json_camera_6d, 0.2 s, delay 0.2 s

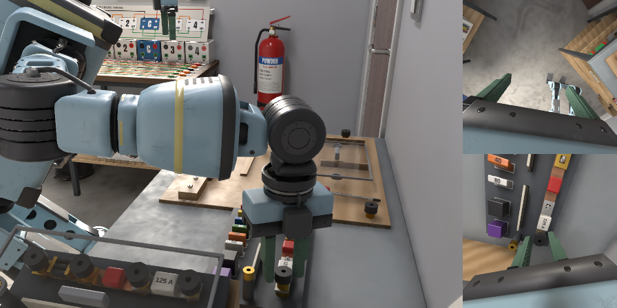R 73 161 624, -1 93 37, 97 -9 24, 34. L -209 -403 1490, 0 92 39, 32 37 -87, 110. Base. Camera 1255, 0 -92 -39
{"right": {"position": [0.073, 0.161, 0.624], "rotation": [-0.261, -0.361, 0.895, 0.965, -0.093, 0.244], "gripper": 0.034}, "left": {"position": [-0.209, -0.403, 1.490], "rotation": [0.947, -0.125, 0.295, 0.320, 0.369, -0.873], "gripper": 0.110}, "base": [0.000, 0.000, 0.000]}

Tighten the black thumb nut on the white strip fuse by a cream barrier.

{"right": {"position": [0.073, 0.162, 0.623], "rotation": [-0.913, -0.150, 0.380, 0.409, -0.343, 0.846], "gripper": 0.034}, "left": {"position": [-0.209, -0.403, 1.490], "rotation": [0.947, -0.125, 0.295, 0.320, 0.369, -0.872], "gripper": 0.110}, "base": [0.000, 0.000, 0.000]}
